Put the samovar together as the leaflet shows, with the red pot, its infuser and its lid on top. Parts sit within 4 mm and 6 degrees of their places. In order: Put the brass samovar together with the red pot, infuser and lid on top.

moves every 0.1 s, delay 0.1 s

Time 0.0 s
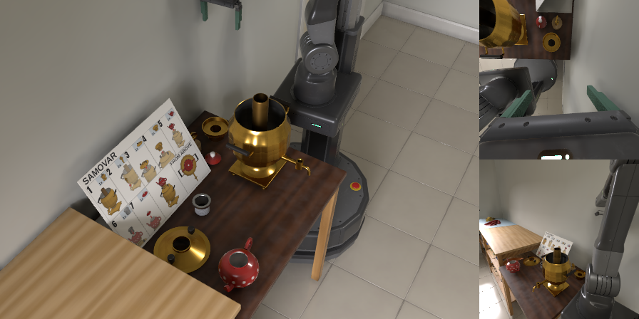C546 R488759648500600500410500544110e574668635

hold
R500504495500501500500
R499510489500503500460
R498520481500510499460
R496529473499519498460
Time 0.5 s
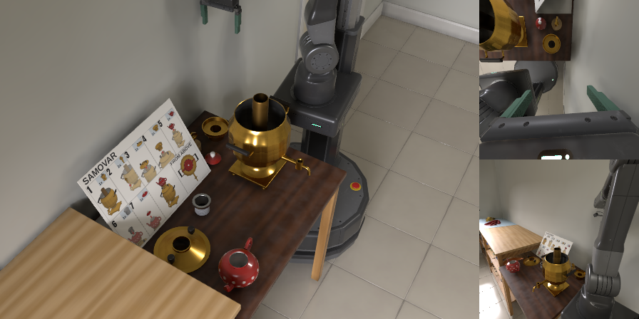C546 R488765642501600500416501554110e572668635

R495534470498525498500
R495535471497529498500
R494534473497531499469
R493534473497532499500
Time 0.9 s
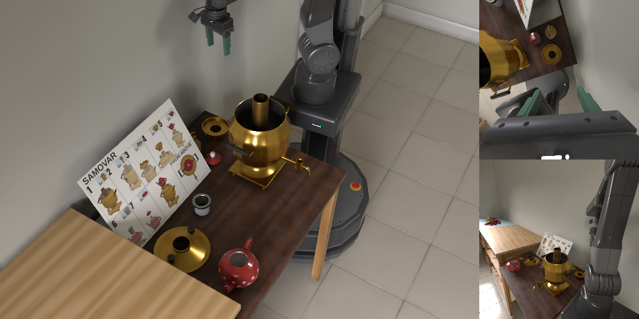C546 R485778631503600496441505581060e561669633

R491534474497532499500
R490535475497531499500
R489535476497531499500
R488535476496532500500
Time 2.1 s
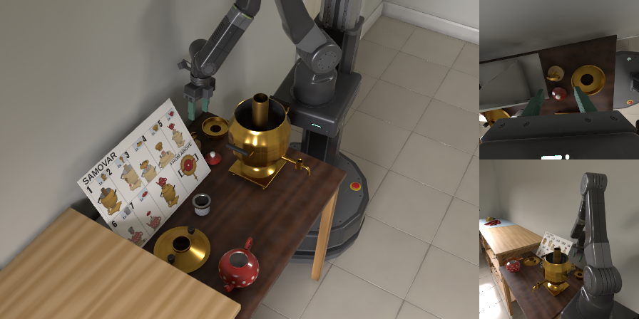C546 R465826602488598487568518571060e517685612

R492521491499509501500
R496513495
R499506498
hold
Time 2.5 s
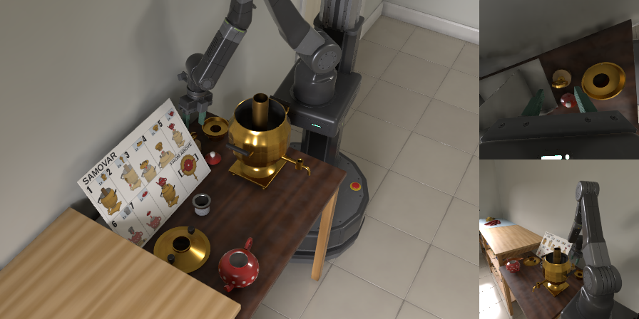C546 R463831600487598487572518567060e511689608

hold
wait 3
R502498501
hold
hold
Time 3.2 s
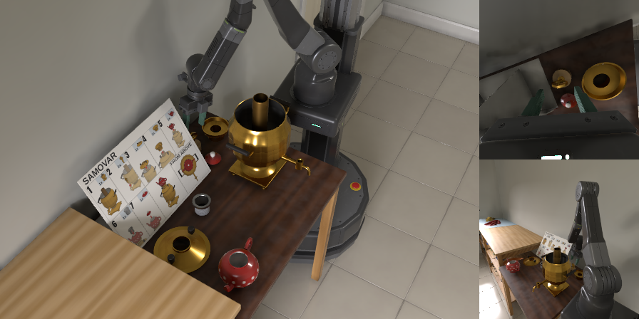C546 R463830600487598487572519567060e512689608

hold
R499509499500499500500
R498518498500498501500
R497525497500498501500
R498526497
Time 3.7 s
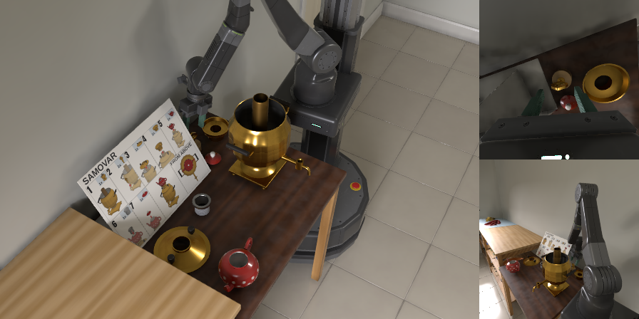C546 R462836599486598487570519569060e506694606

R498524497500499500500
R498519497
R499511499
R501503500
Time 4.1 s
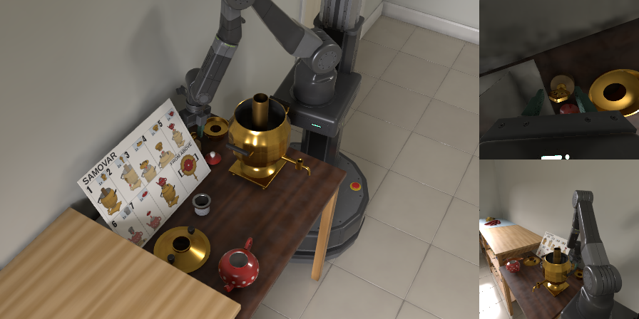C546 R461846598487598487569519570060e500700603

hold
R501499500500500500475
hold
hold
hold
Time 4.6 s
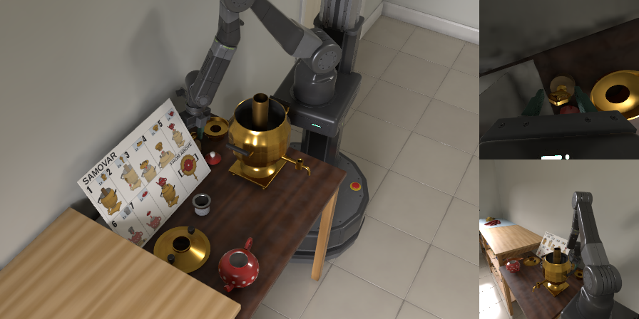C546 R461846598487598487569519570042e500700602

hold
hold
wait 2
R501488500
R502476500
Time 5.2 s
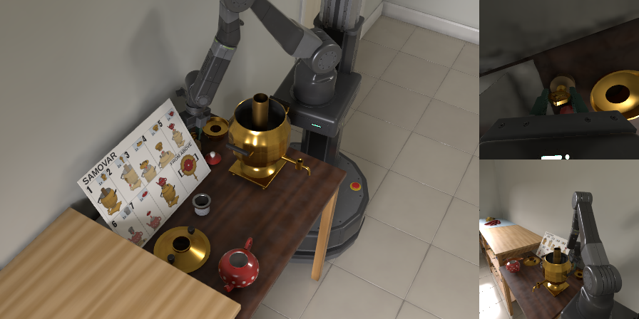C546 R461844598487598487569519569041e501699603

R506463499
R511454497
R515449492
R518448488500499500500
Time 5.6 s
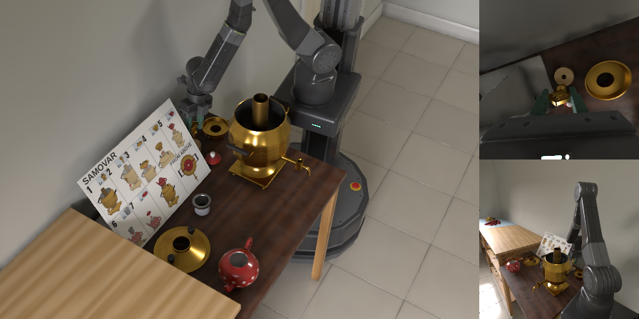C546 R465826596487598487569519569041e516686608

R520449483500498500500
R521451478500497500500
R521454473500497500500
R521457470500497500500
